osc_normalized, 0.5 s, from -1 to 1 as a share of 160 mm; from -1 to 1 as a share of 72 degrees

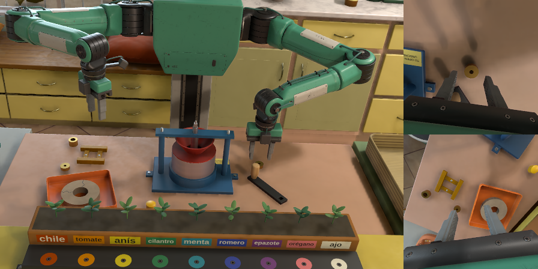R 558 -307 1009, 0 0 -100, 77 64 1, 50. L 510 224 831, -1 1 -100, 0 100 1, 50. Base. Camera 1823 -74 1791, -83 6 -56, 3 100 6

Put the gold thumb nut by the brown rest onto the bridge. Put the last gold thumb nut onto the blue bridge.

[-0.018, -0.594, -0.315, -0.002, -0.001, 0.212, 0.10, -0.001, -0.002, 0.001, 0.000, 0.000, 0.000, 0.09, 0.000, 0.000, 0.000]
